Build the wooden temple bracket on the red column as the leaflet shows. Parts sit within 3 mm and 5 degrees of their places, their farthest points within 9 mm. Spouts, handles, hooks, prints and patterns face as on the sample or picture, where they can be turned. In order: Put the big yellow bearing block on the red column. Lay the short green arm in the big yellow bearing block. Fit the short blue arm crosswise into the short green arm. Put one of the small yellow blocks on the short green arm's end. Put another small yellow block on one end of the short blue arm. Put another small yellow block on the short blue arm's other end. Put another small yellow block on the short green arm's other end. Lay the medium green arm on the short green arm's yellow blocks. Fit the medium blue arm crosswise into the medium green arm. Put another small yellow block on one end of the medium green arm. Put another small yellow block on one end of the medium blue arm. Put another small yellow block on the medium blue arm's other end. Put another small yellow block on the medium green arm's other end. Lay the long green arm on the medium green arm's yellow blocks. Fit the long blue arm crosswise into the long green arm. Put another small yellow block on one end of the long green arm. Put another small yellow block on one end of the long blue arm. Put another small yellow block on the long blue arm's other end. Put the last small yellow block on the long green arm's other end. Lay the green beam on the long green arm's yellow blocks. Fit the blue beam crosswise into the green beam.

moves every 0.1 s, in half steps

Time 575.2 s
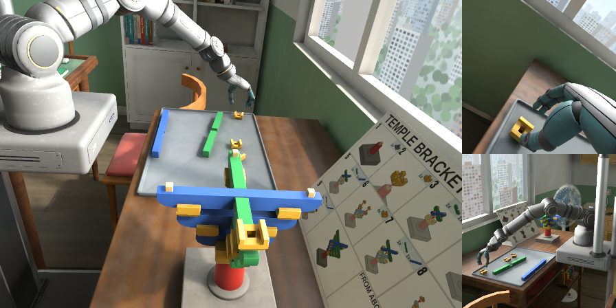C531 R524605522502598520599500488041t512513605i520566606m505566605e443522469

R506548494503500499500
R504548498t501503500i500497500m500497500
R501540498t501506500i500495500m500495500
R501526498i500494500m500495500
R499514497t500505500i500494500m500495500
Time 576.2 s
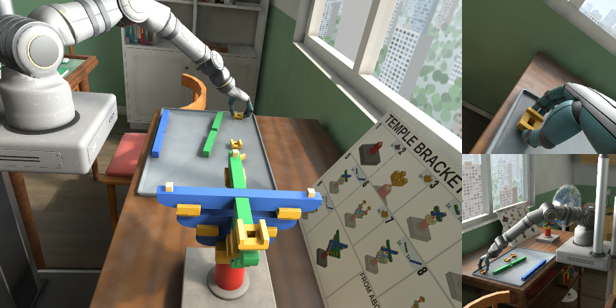C531 R524615522503598521599500488029t513518605i520559605m506560605e444528471

R502480492
R506458482t501511498i500493499m500494499
R512444452
R521440422
R527444395
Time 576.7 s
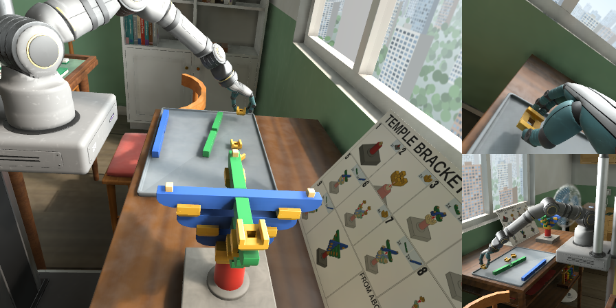C531 R526607516503598521599500489028t513519604i521559606m506559605e444520468

R529446383
R529450376
R530454374499500502500
R530456374
R532458375
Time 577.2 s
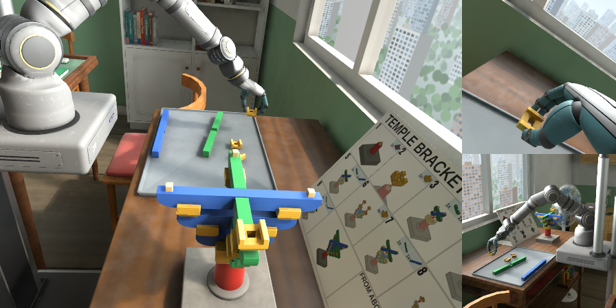C531 R532597492503598521599500489028t513519604i521558606m506559605e448505454

R530458374500504500500
R531458372500508500500
R528458373500518500500
R527458372499526502500
R522458372500532500500
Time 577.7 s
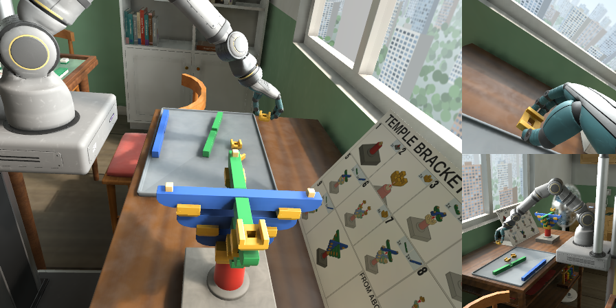C531 R539588466504598521598500482028t513519604i521558606m506559605e449496439

R520458370500536500500
R518458371498538499500
R515460372498540499500e492484470
R512460373500542500500t502512497m499495498e493486473
R509458371500544500500e494488475
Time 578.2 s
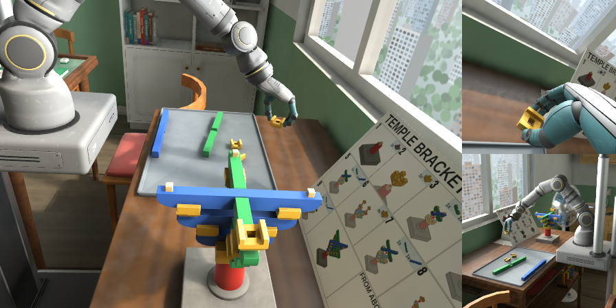C531 R543579435510598518589499454028t513519604i521558606m506559605e447492432

R506458371500546500500e495490481
R502458374498546499500
R500460374498546499500
R497462375497544501500
R494460376500544500500
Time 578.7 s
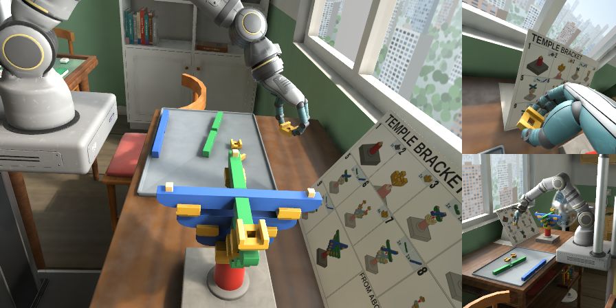C531 R544570408516598514568499427028t513519604i521559606m505559605e447491428

R491460374500546500500
R489460373500546500500
R489460373497546501500
R489460373497544501500
R489460373498542499500
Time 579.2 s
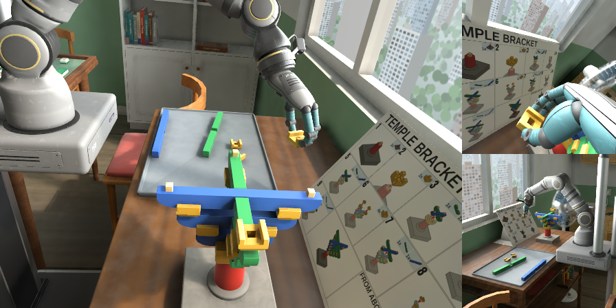C531 R542561381520598507540499408028t513519604i521559606m505559605e449492423

R488462370500540500500
R489462373500538500500
R490466376500534500500
R490468383498530499500
R491478402498524499500
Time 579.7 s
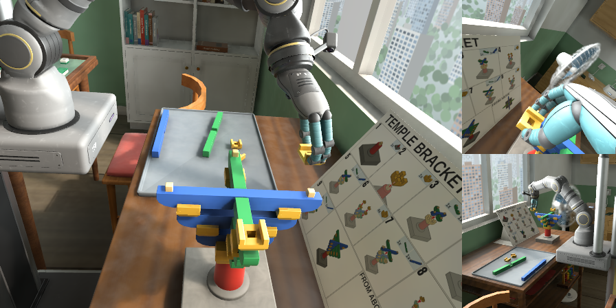C531 R540554353521598502513499401028t513519604i521559606m505559605e456497414

R493486424498518499500
R496494456
R499496478500504500500
hold
R500500500
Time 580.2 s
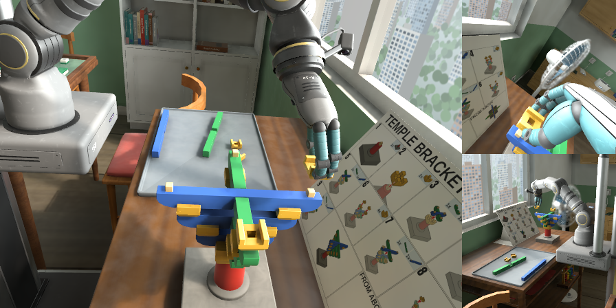C531 R539552343521598500505499400028t513519604i521559606m505559605e458501409

hold
R500502500
R500514500t501511498
R500530500497500501500
R502536501
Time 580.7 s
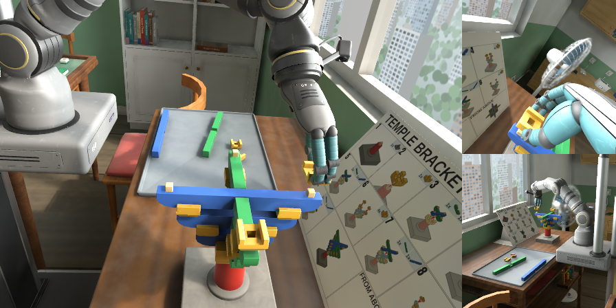C531 R539555343521598499505498400028t513518604i521559606m505559605e459501410

R502532501
R500522500
R501516498
R501510498
R500508500
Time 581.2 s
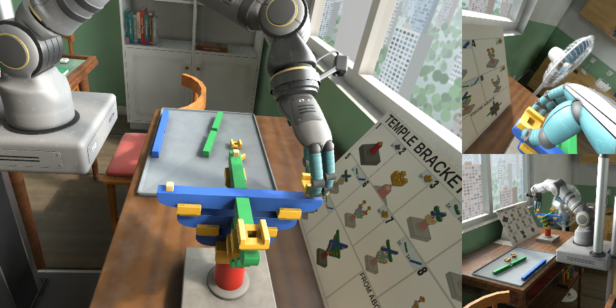C531 R539559343521598498505497400028t514518604i521559606m505559605e460502411

hold
hold
hold
R501502498
R503502499499500502500t500509498i499495499m500497499
Rt500503500i500498500m500499500
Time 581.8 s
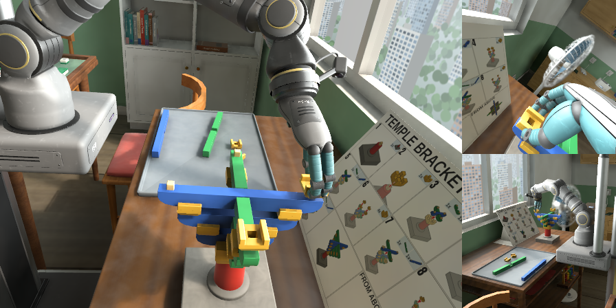C531 R539560343521598498505497400028t514518604i521559606m505559605e460502411

Rt500499500i500501500m500501500
Rt500499500i500501500m500501500
Rt500498500i500502500m500502500
Rt500498500i500503500m500503500
Rt500496500i500506500m500504500
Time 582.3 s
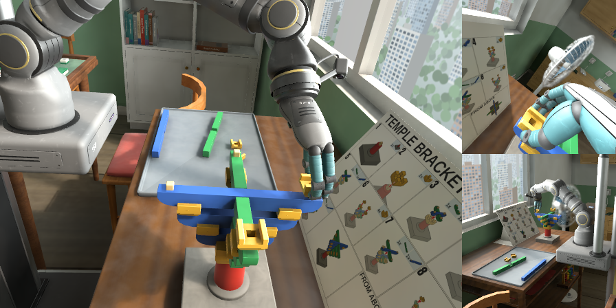C531 R540560343520598498505497400033t514516605i521561606m505561605e460503411

Rm500504500
Rt499499500i500503500
hold
Ri499500500
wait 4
R500500500
R499500502
hold
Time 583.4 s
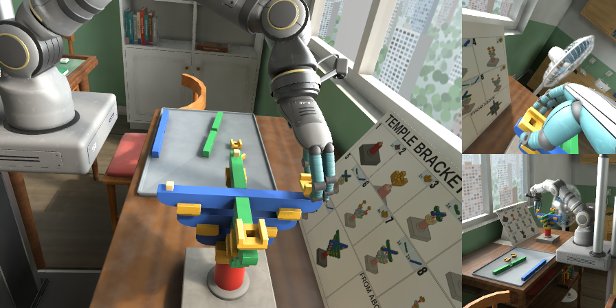C531 R540560343520598498505497400039t513514605i520566606m505565605e460503411

hold
hold
R499478502
R497460512499498502500t500499500m500501500
R493460544501492503500
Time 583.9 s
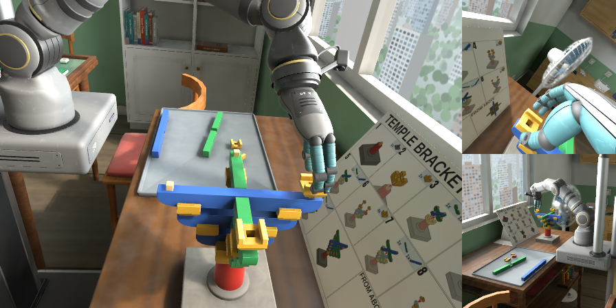C531 R539556344520598498506497400040t513513605i520566606m505566605e459502411

R489480582501486503500
R485508609500480504500
R482528622500476504500
R481544623500474507500
R482552622500472507500
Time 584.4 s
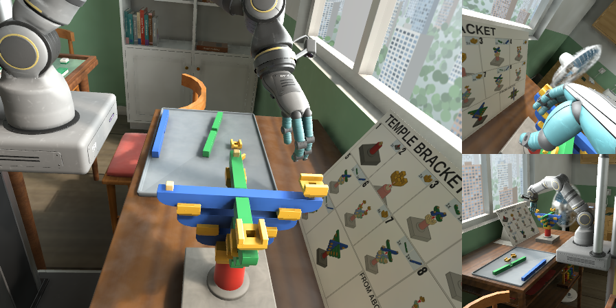C531 R536558366517598500520497402041t513513605i520566606m505566605e451493422

R481558619499470509500
R481560619499468509500
R481562619499466509500
R484560618500466507500
R484562618499466509500
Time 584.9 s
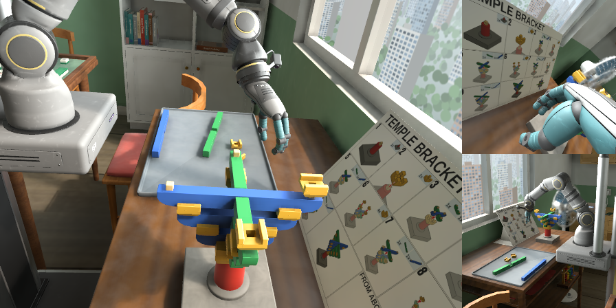C531 R531573394511599503545498411041t513513605i520566606m505566605e445490430

R484562618498466508500
R482562617498466508500
R482560617499466506500
R482560617497466505500e496514539
R482562617496468507500
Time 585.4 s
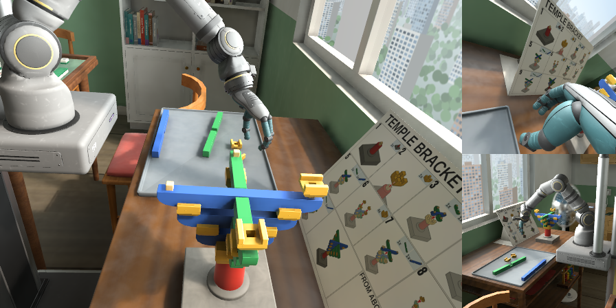C531 R528585417505600503564499423041t513513605i520566606m505566605e443492439

R484564618496470507500
R483564615497472505500
R484562614498474503500
R485560605498476503500
R487552585498482503500
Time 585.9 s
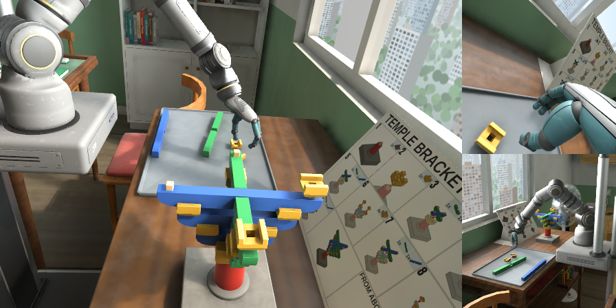C531 R524600444501600500580499440041t513513605i520566606m505566605e444499451

R491542562499486502500
R496526535
hold
R499502502
hold
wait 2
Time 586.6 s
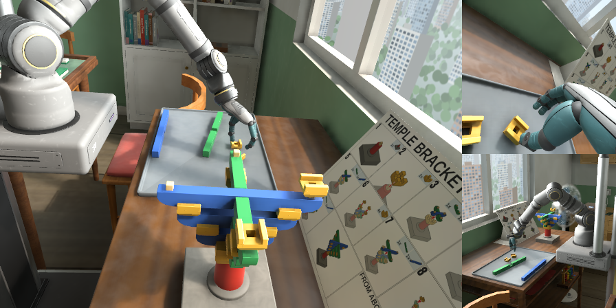C531 R522604450500600500582500443041t513513605i520566606m505566605e444502455

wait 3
R499518497
R498536496
R497550498
R498550499t500503500i500496500m500497500
R499540497t500505500i500494500m500495500
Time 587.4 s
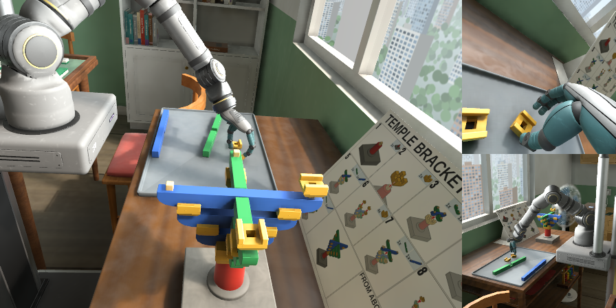C531 R522611450500600500582500443040t513513605i520565606m505565605e445507458

R501528498t500505500i500494500
Rt500505500i500493500m500495500
Rt500505500i500493500m500495500
Rt500499500i500498499m500495500
Rt500503499i500497499m500499500
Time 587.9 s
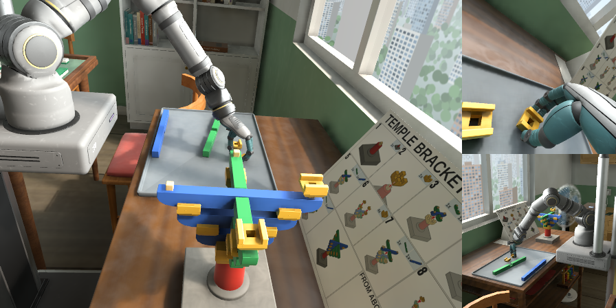C531 R522615450500600500582500443029t513517605i520558606m505559606e446510460

Rt501509498i500495498m500499499
Rt501514497i499494498m500498498
Ri499494499m500496499
R500490496i499493499m500496499
R498470492
